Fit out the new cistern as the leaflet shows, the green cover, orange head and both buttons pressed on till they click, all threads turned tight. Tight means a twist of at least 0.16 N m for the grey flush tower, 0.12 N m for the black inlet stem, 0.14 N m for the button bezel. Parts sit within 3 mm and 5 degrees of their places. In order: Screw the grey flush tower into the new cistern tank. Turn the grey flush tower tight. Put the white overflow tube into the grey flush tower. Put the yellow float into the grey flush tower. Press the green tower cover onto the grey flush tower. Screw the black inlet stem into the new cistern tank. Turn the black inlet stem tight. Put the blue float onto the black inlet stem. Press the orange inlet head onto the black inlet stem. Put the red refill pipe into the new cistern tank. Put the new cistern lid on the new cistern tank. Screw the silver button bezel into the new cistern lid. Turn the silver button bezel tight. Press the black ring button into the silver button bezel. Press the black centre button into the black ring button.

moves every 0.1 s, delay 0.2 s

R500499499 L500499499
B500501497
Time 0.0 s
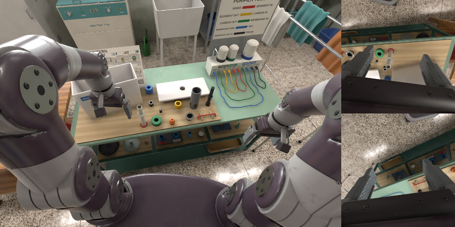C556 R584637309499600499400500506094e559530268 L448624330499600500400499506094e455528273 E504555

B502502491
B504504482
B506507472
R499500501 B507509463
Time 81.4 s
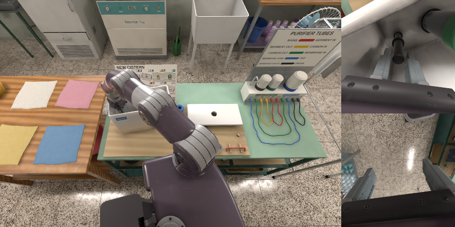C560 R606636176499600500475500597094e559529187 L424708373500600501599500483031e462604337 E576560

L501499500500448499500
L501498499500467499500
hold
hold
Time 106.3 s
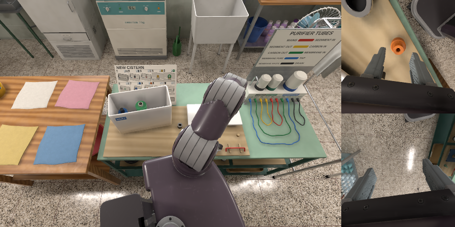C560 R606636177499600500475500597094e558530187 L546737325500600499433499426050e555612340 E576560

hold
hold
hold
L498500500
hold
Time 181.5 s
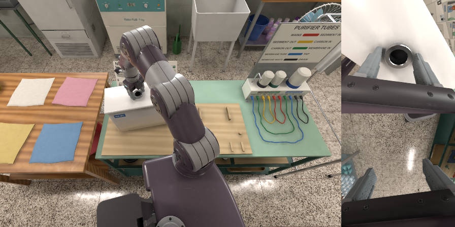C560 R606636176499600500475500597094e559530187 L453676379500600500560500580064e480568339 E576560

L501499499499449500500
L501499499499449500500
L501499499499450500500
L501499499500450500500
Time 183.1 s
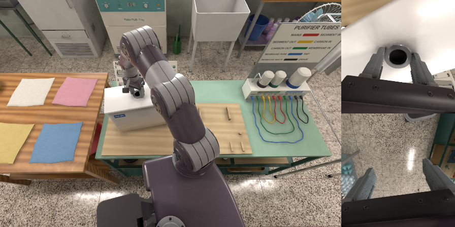C560 R606636176499600500475500597094e559530187 L453676379500600500408500539053e481568339 E576560

L501499499500500500490
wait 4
L501499499500518500500
L501499499500536500500
L501499499501543500500
L501499499501541500500
L501499499500531500500
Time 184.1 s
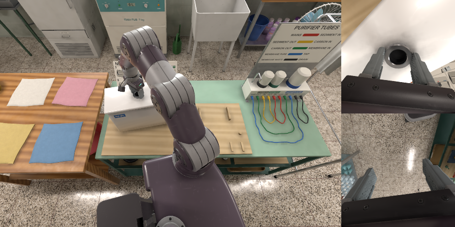C560 R606636176499600500475500597094e559530187 L453676379500600500432500573053e481568339 E576560

L501499499500520500500
L501499499501515500500
L501499499501514500500
L501499499501514500500
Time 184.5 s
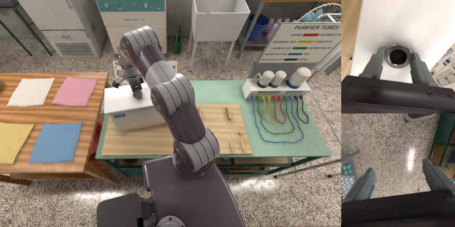C560 R606636176499600500475500597094e559530186 L453676379501600500462500592053e481568339 E576560

L501499499501514500500
L501499499501515500500
L501499499501514500500
L501499499501511500500
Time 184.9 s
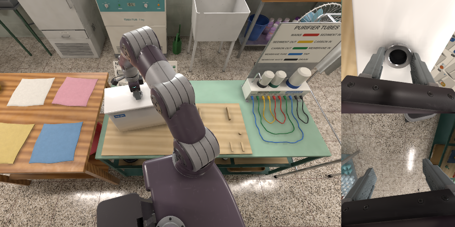C560 R606636176499600500475500597094e559530186 L453676379501600500481501598053e481568339 E576560

L501499499501507500500
L501499499501505500500
L501499499500499500500
L501499499500498500500
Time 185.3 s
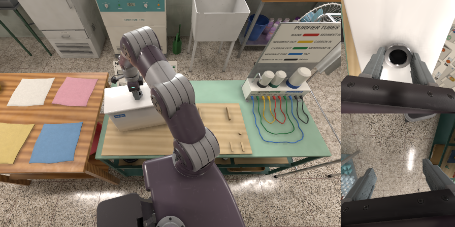C560 R606636176499600500475500597094e559530186 L453676379501600499493501600053e481568339 E576560

hold
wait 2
L501499499500499500510
hold
hold
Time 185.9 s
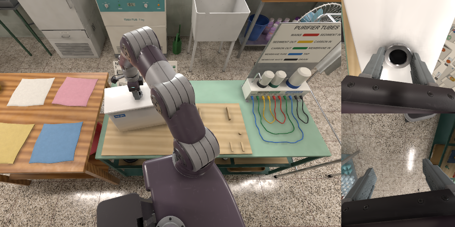C560 R606636176499600500475500597094e559530186 L453676379501600499492501600053e481568339 E576560

hold
L501498499
L501489499
L503479499
L512474498500498500500
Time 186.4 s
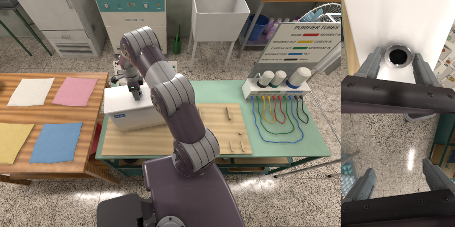C560 R606636176499600500475500597094e559530187 L454675379501600499491501600063e481567339 E576560

L524475497500496500500
L541481497500492500500
L555488496500489500497
L564496494499487500500
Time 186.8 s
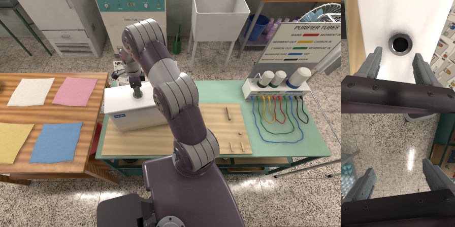C560 R606636176499600500475500597094e559530187 L460665379500600500487500599063e488558336 E576560

L568501493499485500500
L568507493499484500500
L566513493500482499497
L562522491500478499500
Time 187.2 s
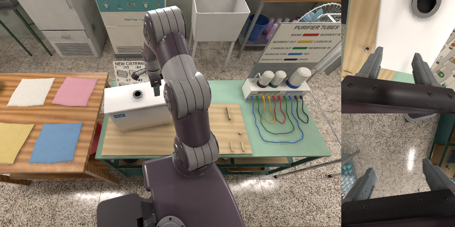C560 R606636176499600500475500597094e559530187 L486664378499600500467500594060e503553336 E576560

L558530489500474499500
L548541488500469499500
L538551487500463500500
L526559486500460500500
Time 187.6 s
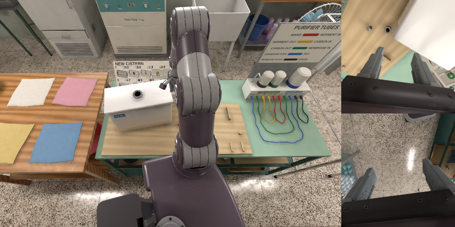C560 R606636177499600500475500597094e559530187 L512675375499600500437500578057e516558342 E576560

L516562486501460499500
L504565487501463499500
L495564489501467500500
L488560492501474500500
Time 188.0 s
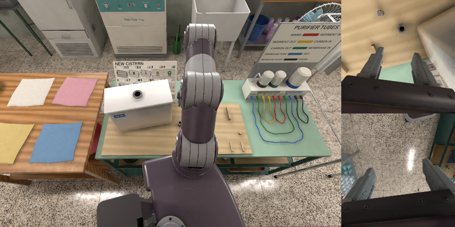C560 R606636176499600500475500597094e558530186 L521700369499600499405500532057e521578351 E576560

L484553496502482500500
L487541498501490500500
L493528498501496500500
L497514498
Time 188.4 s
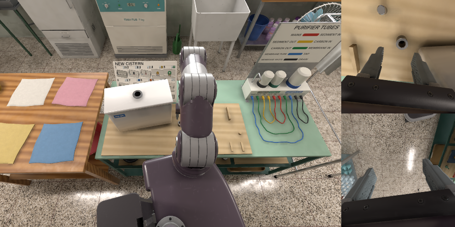C560 R606636176499600500475500597094e559530186 L517724367500600499400500499057e517600355 E576560

hold
L500500499
hold
hold
